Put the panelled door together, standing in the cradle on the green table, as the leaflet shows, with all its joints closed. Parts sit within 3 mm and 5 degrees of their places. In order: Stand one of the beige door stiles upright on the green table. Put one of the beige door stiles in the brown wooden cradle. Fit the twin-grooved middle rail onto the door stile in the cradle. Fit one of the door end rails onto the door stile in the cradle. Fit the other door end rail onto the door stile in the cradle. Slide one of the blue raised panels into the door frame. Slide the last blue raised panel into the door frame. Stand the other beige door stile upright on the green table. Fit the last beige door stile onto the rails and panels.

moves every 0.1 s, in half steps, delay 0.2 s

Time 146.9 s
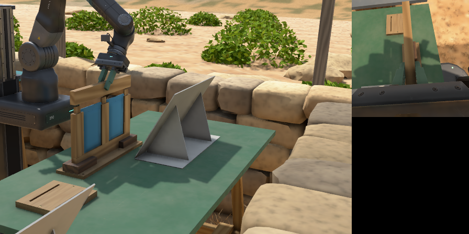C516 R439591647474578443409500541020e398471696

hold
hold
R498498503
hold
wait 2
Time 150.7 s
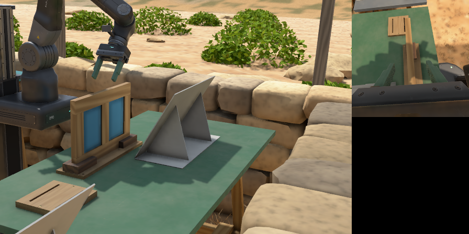C516 R440577650474578442409500541070e387468702

R501478505
hold
hold
R500500500
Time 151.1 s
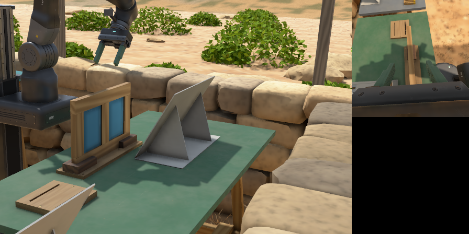C516 R441569652474578442409500541070e383467704

hold
hold
hold
hold
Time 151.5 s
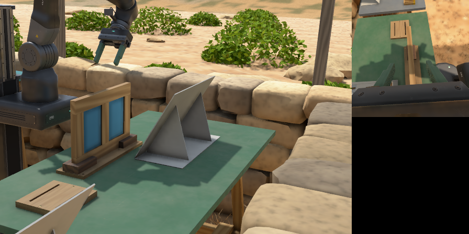C516 R441569652474578442409500541070e384467704

hold
hold
hold
hold
